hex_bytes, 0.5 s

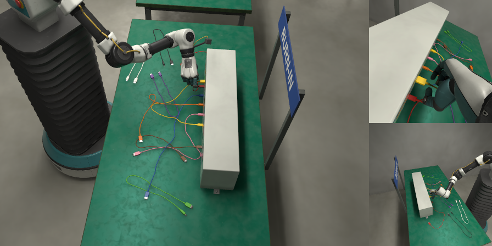R 97 1237 1098, 28 96 -2, -6 0 -100, 11, tips 17 28 107, 17 66 108, 6 43 73, -10 40 65, -22 40 57. Base. Camera 1344, 3 82 57, 100 -3 0

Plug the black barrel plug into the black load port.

6FE7AE5FA819823782D7D8077EA7FE8028247FB8008008008008008008077F3815800800800
